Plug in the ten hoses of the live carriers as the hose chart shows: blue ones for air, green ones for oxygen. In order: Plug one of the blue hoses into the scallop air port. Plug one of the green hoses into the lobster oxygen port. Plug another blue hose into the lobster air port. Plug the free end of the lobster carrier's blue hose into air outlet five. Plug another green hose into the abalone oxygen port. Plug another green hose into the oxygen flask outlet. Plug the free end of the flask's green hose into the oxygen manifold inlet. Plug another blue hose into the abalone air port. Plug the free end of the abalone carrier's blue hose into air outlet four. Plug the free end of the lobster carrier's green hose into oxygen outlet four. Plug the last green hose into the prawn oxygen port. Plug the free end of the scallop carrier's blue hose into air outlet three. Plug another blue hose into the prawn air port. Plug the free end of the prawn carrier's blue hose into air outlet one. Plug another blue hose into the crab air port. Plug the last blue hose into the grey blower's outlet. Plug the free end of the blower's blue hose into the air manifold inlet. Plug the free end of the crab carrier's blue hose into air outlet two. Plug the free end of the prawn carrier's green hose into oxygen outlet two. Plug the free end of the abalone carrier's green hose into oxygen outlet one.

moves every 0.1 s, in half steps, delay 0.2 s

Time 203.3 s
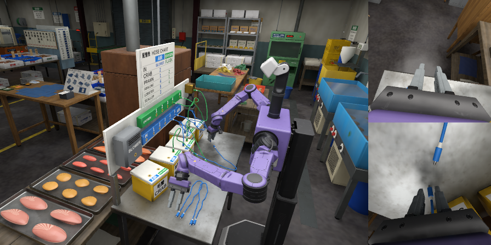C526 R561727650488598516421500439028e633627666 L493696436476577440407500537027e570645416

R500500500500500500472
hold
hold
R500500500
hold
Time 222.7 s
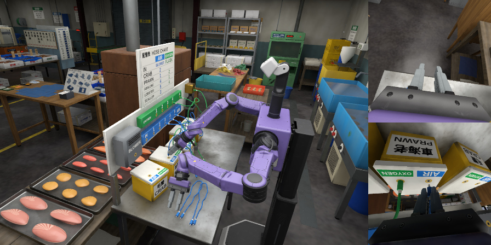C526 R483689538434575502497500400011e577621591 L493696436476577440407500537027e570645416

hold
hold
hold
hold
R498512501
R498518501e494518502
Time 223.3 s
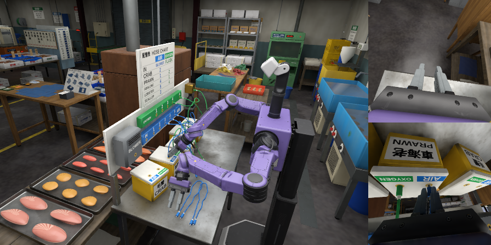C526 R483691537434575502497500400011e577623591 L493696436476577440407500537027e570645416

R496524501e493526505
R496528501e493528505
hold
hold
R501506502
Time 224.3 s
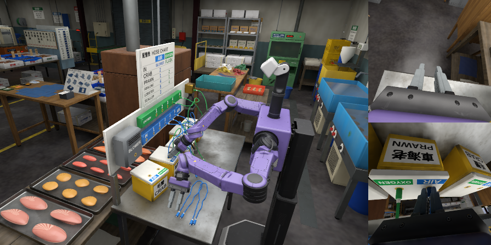C526 R483693537434575502497500400011e576626592 L493696436476577440407500537027e570645416

hold
hold
R501494502501500502517
hold
R503496501
hold
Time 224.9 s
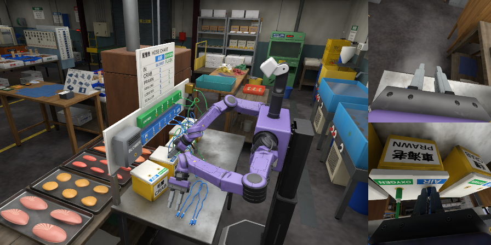C526 R483693537434576502497500400020e576626592 L493696436476577440407500537027e570645416

R506496500 L504504509
R517482500 L509508522
R538464504494504496500 L523516551506492500500
R563446511483514490500 L536526585513480501500
R588436525469528482500 L547532617524468501500
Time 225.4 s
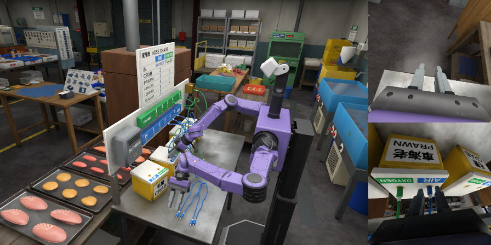C526 R483692537434575502497500400028e577624593 L493696437476577440407500537027e570645416

R607432547457542472500 L551538639531460503500
R620434564445552466500 L550536652533454502500
R628436578440558464500 L549534659536452503500e425472556
R629440586438560463500 L546530663537450500500e426476562
R627446591437560461500 L542526664538450502500
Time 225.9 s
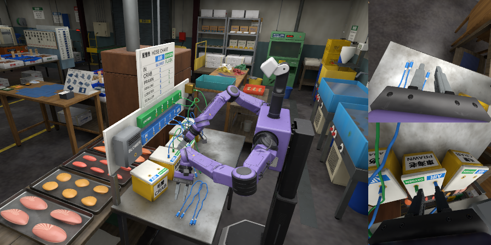C526 R500680543443582498477481404028e582612608 L501703459486585449402494518027e560640422

R624450595439560460500 L537522666539450501500
R619456599439558460500 L533520668539450501500
R615460605439558460500 L527518670539452501500e443488572
R611464611437560461500 L524514672538452502500e446496575
R609466616437560461500 L518512669538454502500
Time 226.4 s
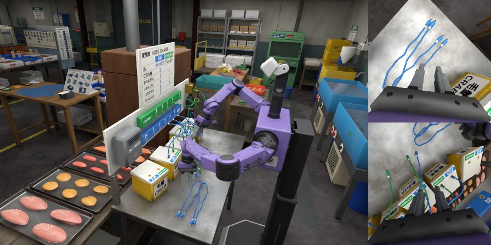C526 R524669561460590480436457436028e597610638 L509708491498595468402492483027e546635435

R602470621437560461500 L514512665536456503500
R597474625439558462500 L509514641529464501500
R591480630439556462500 L504518606
R585486636443554465500 L501518566
R577494639445550466500 L499512535
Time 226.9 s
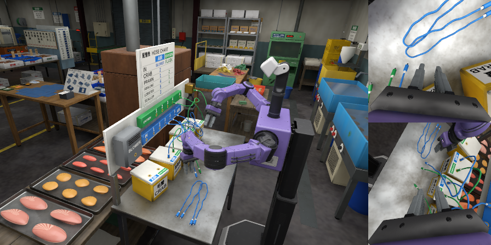C526 R545662583469585456409460487028e625622662 L513711523503599490412498453027e536634451

R573500643449548469500
R567508646453544469500 L500502504503500501500
R561518648459538473500 L500500500
R556526650468530478500
R554538651477520486500
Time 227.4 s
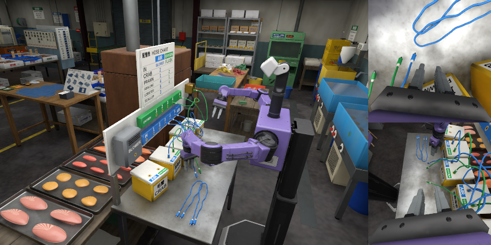C526 R560660611468571438406484531028e657636668 L513713531504600494414500449027e533635457

R552548651
R549560648494506496500
R545566644
R536564628
R525554600
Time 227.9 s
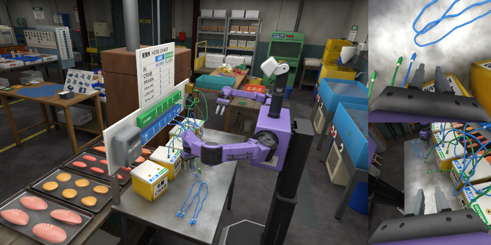C526 R571667640465564432411499545028e672643664 L513713531503600495414500449027e533635456

R516540567
hold
R503510514
hold
hold
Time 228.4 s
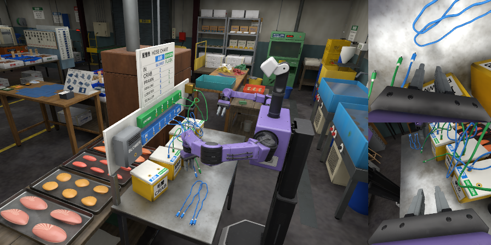C526 R576677659465564432411500546028e673644664 L513713531503600495414500449027e533635456

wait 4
R499500503
hold
hold
R500500500
hold
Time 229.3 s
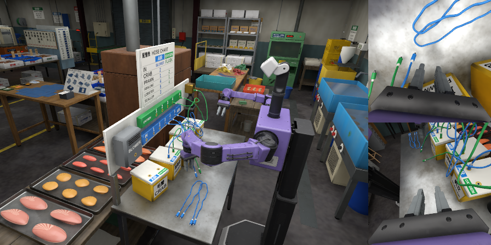C526 R576678660465564432411500546028e672644664 L513713531503600495414500449027e533635457

hold
L511500506
L526500516e498504505
L551500529e494502517
L566500540e491498527
L568498540e491496527
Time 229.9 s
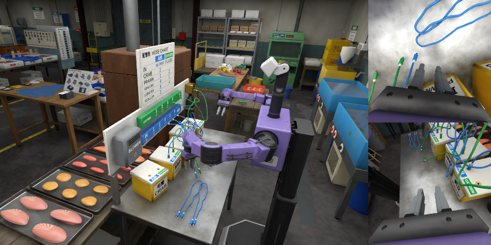C526 R576678660465564432411500546028e672644664 L515713533503600495414500449027e533635457

L555498534e493494525
L534500521
hold
hold
L502500499
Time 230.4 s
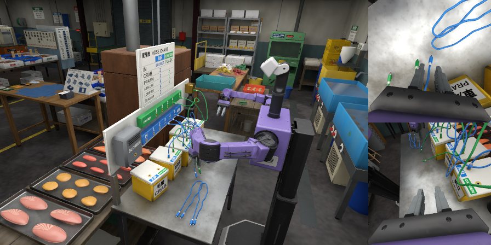C526 R576678660465564432411500546028e672644664 L526713539503600495414500449027e532634462

hold
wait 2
L502510488
L504524479503504501500
L506546467505510502500
L506560467509518505500
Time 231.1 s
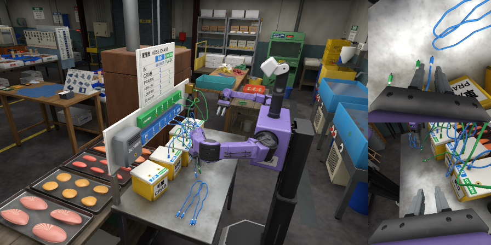C526 R576678660465564432411500546028e672644664 L526714539503600495414500449027e531634462

L501564480506516504500
L496556500505512502500
L490542517503506501500e492530518
L490530523e493522520
L492518518
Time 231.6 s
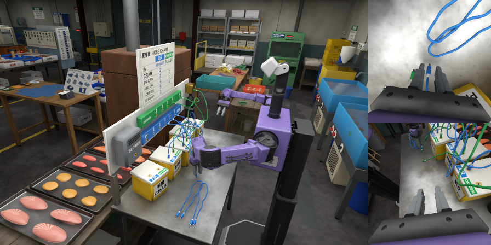C526 R576677660465564432411500546028e672644664 L527725535501600499410500456027e533639457

hold
hold
hold
L500500500500500500472
hold
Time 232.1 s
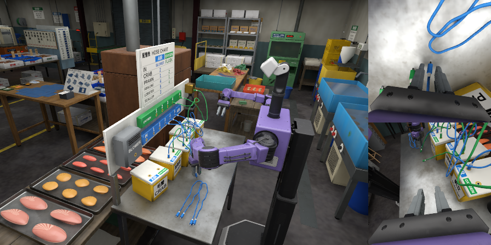C526 R576678660465564432411500546028e672644664 L526728538501600499410500457027e531642460

hold
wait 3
L499482498
L500462496499504503500
L501426482494518507500
L505396470487534512500e512448476
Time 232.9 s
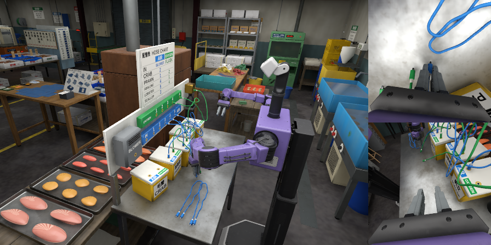C526 R576678660465564432411500546028e672644664 L526727538501600499410500457011e531642460

L504368457481552518500e519432471
L501354450476564520500e523430467
L494350448471574525500e526428468
L485352452469578525500e527434472
L472360462468580528500e525444477
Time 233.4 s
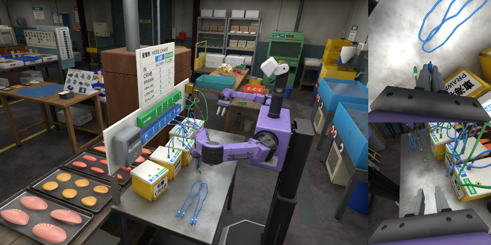C526 R576678660465564432411500546028e672644664 L526708532491599493403490479011e534632455

L461370473468582528500e522456480
L448384484469582530500e517470489
L438398495469582530500e513482488
L426412508469582530500e504496494
L418424520469582530500e497510499
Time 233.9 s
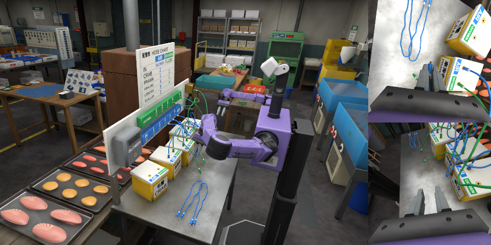C526 R576678660465564432411500546028e672644664 L521680525467593485410474536011e539621450

L410436534469582530500e491522504
L404450545471582529500e487532505
L398464556471582529500e484538509
L394478564471582529500e481548512
L390492574471584531500
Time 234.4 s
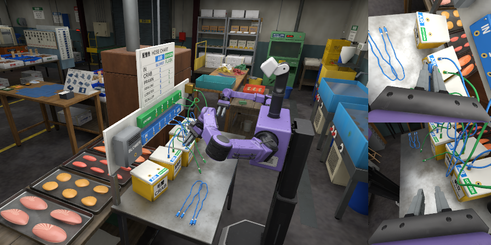C526 R576678660465564432411500546028e672644664 L505665529443582492450473582011e539623449

L390504581473584530500
L394516586475582529500
L406522583476576527500
L429520570481562523500
L454514551486546519500e492526512
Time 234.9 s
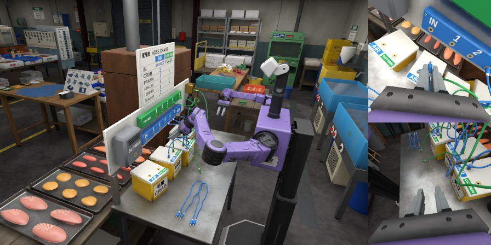C526 R576678660465564432411500546028e672644664 L483664543430570513506488599011e535631453

L477508529494528511500
hold
L497502503
hold
L501500502500500500500
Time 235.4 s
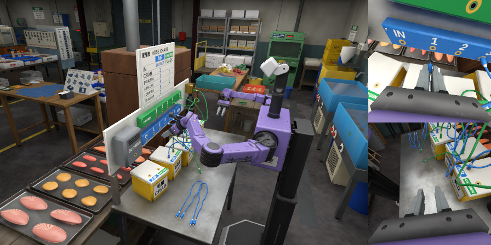C526 R576678660465564432411500546028e672644664 L473667553429564528537500593011e533636456

hold
hold
hold
hold
hold
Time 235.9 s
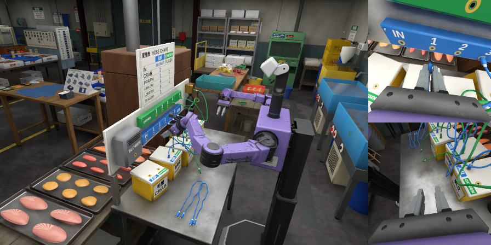C526 R576678660465564432411500546028e672644664 L473667553429564529537500593011e533636456

hold
hold
hold
hold
hold
